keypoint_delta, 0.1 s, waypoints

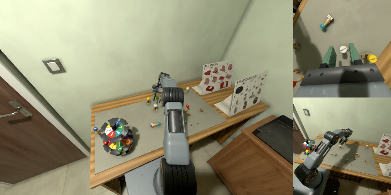R 77 550 587, -30 77 -56, -88 0 47, 38. Base. Camera 674, 0 66 75, 100 0 0

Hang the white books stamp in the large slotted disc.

R497510495500499501501499502 B500500500
